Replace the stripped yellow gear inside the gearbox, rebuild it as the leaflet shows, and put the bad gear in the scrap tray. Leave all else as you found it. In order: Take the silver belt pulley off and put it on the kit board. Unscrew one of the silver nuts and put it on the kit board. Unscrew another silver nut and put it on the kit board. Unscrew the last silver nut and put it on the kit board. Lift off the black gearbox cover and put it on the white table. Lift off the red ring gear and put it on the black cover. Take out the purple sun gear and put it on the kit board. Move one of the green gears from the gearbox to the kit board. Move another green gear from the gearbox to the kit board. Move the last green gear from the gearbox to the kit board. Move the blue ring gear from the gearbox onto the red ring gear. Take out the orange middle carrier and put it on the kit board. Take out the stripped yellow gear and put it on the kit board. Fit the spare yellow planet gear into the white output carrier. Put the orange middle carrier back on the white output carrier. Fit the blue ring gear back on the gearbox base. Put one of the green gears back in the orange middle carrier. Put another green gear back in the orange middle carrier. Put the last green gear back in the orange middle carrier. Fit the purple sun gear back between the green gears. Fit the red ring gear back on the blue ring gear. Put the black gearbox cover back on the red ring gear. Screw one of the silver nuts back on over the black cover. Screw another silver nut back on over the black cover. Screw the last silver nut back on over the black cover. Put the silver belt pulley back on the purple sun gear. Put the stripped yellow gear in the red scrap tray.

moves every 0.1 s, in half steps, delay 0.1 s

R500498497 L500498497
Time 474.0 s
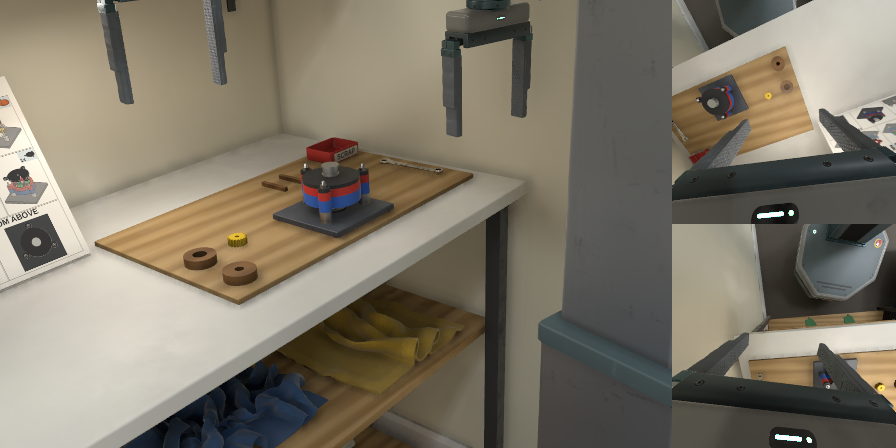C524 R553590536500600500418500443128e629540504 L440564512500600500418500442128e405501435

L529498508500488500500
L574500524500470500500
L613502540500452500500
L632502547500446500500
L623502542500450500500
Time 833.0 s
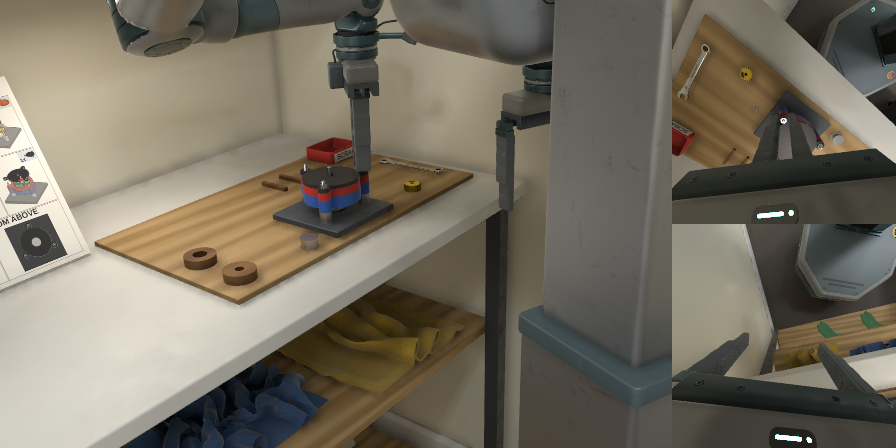C524 R574621535500600500410500456128e645571491 L504606543499600499509500400017e444531483

hold
L499498499500550500489
L499498499500600500500
L500498497500640500500e492464512
L500498497500650500500
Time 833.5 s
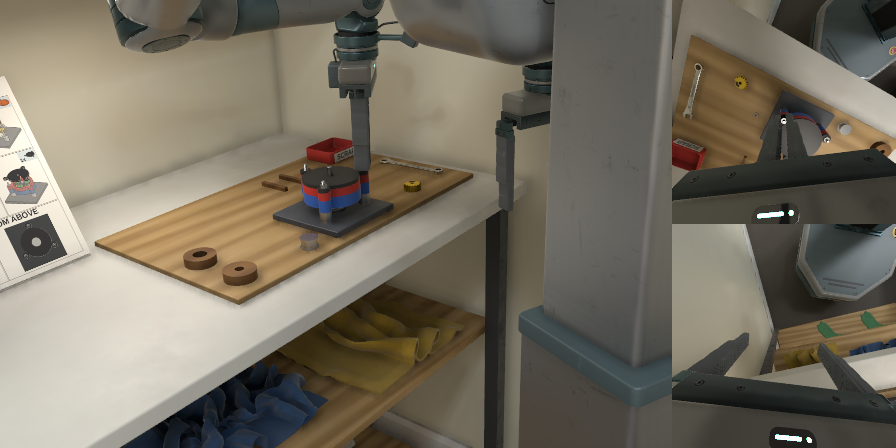C524 R574621535500600500410500456128e645571491 L504606543499600500477500403009e444530484

L499498499500650500500
L499498499500650500500e495466513
L499498499500648500500
L499498499500646500500
L500498497500646500500e500470511
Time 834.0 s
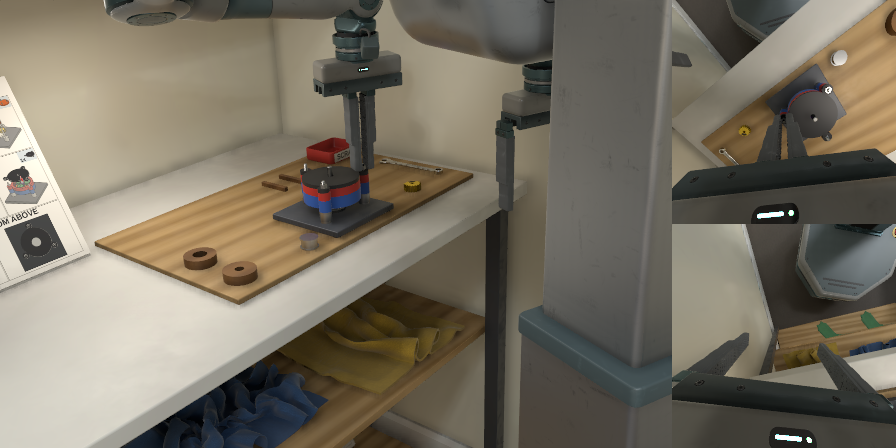C524 R574621535500600500410500456128e645571491 L504606543500600501403500475009e442523486

L500498497500646500500
L500498497500646500500
L501498499500646500500
L501498499500646500500e504474510
L501498499500648500500
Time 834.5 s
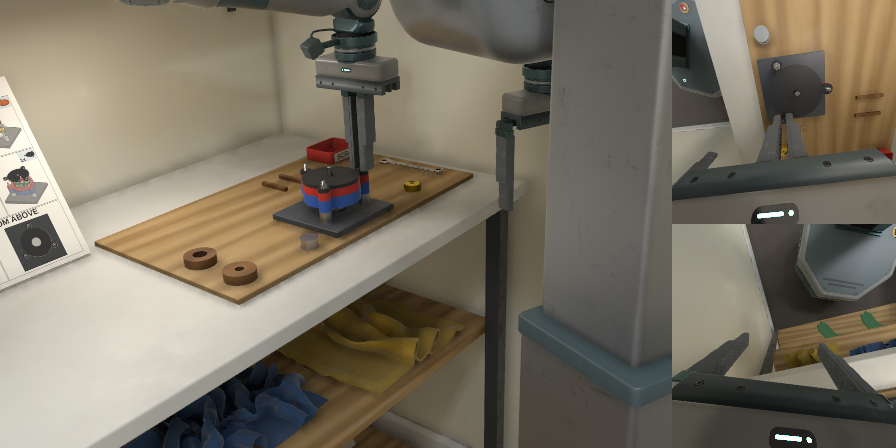C524 R574621535500600500410500456128e645571491 L504606543500600500431500573009e442517488

L501498499501648499500
L500498497501648499500
L502498496501646499500e505482509
L502498496501646499500
L502498496500646500500
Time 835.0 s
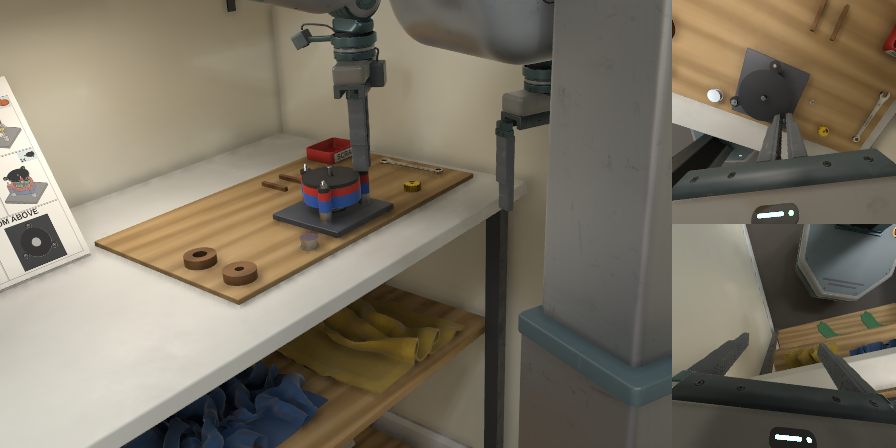C524 R574621535500600500410500456128e645571491 L504606543501600500531500595009e442513490

L502498496500646500500e507482507
L502498496500646500500
L502498496501646499500
L502498496500648500500
L502498496499648499500e508488506
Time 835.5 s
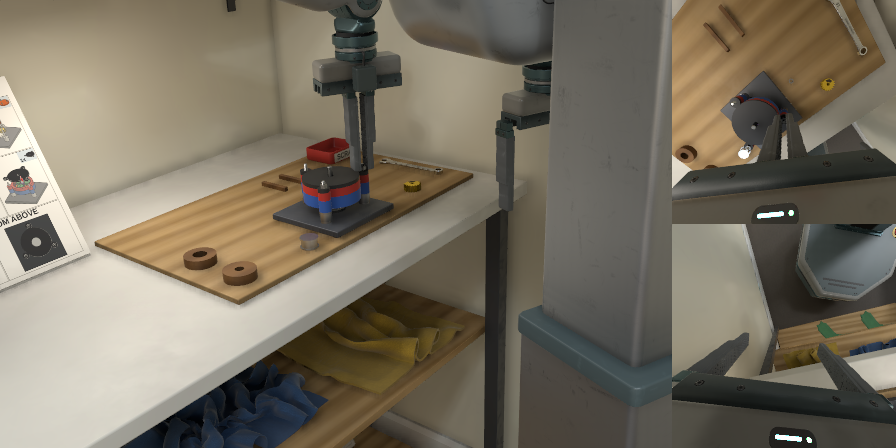C524 R574621535500600500410500456128e645571491 L504606543500600500598500519009e443509491

L500498494499632499500
L500498494499552499500
L500498494500460500508
L499498496500388500500e496508496
L500498497500360500500
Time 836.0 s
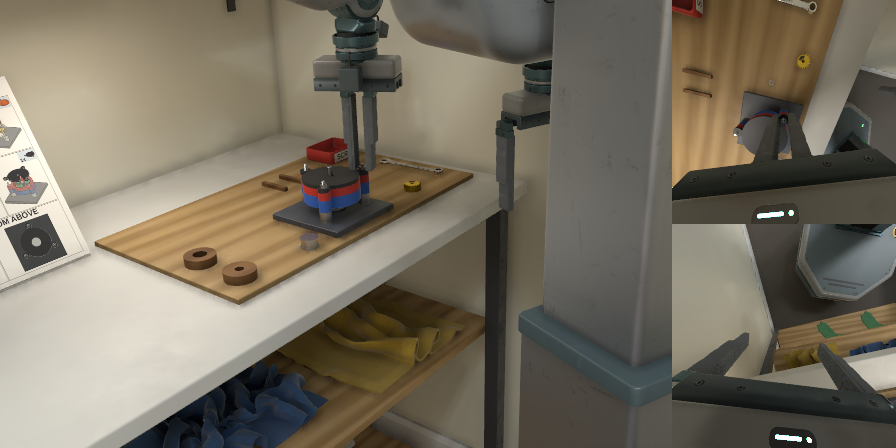C524 R574621535500600500410500456128e645571491 L504606543500600499597500475017e444507492

L499498499500354500500
L499498499500354500500
L499498499500352500500e497516494
L499498499501352501500
L500498497501352501500
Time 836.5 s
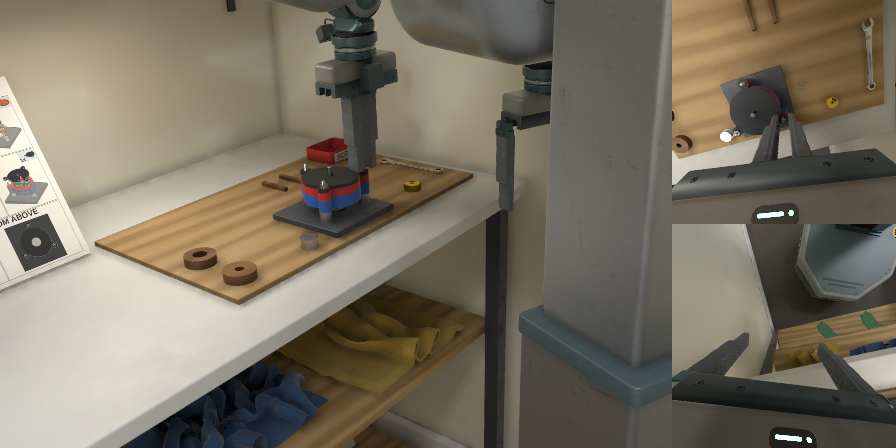C524 R574621535500600500410500456128e645571491 L504606543501600499569500572017e443510491

L500500497500354500500e497516494
L500498497500354500500
L499498499500354500500
L499498499500354500500
L499498499500354500500
